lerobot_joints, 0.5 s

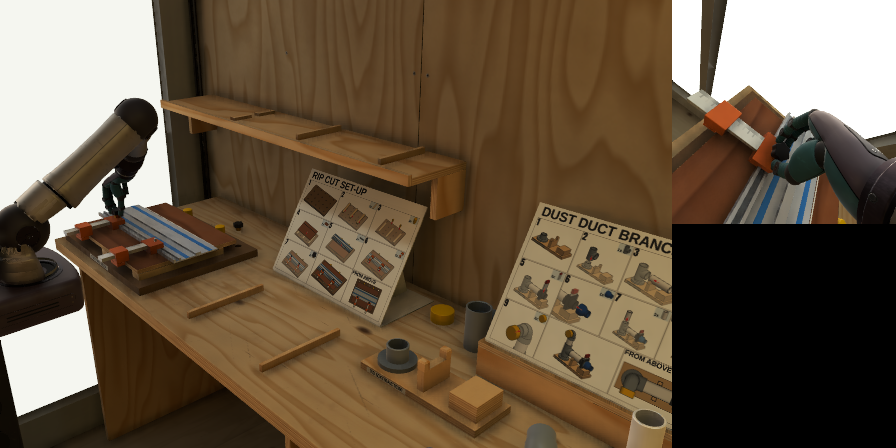R joints 3 55 59 90 -22 35 -47, 440 388 102, 0 -1 -100, -10 99 -1, 25, tips 15 25 125, 24 65 125, 7 66 125, -10 41 62, -22 40 56. Torso joints 646. Base. Camera -327 -1466 811, 62 69 -37, 75 -67 -1
{"j1.pos": 3.0, "j2.pos": 54.9, "j3.pos": 58.7, "j4.pos": 90.4, "j5.pos": -21.8, "j6.pos": 35.0, "j7.pos": -47.5, "grip.pos": 26, "thumb_x.pos": 15.1, "thumb_y.pos": 25.4, "thumb_z.pos": 124.5, "index_x.pos": 24.0, "index_y.pos": 65.2, "index_z.pos": 125.4, "middle_x.pos": 6.5, "middle_y.pos": 66.2, "middle_z.pos": 124.6, "ring_x.pos": -9.8, "ring_y.pos": 41.0, "ring_z.pos": 61.7, "little_x.pos": -21.7, "little_y.pos": 40.2, "little_z.pos": 56.1, "t1.pos": 645.8, "forward.pos": 0.0, "left.pos": 0.0, "turn_left.pos": 0.0}

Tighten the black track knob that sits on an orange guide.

{"j1.pos": -30.1, "j2.pos": 32.8, "j3.pos": 15.8, "j4.pos": 103.4, "j5.pos": -20.7, "j6.pos": 9.0, "j7.pos": 10.2, "grip.pos": 11, "thumb_x.pos": 16.1, "thumb_y.pos": 28.5, "thumb_z.pos": 124.1, "index_x.pos": 23.3, "index_y.pos": 62.2, "index_z.pos": 124.7, "middle_x.pos": 6.3, "middle_y.pos": 65.2, "middle_z.pos": 124.3, "ring_x.pos": -9.8, "ring_y.pos": 41.1, "ring_z.pos": 61.5, "little_x.pos": -21.5, "little_y.pos": 40.2, "little_z.pos": 56.1, "t1.pos": 645.6, "forward.pos": 0.0, "left.pos": 0.0, "turn_left.pos": 0.0}
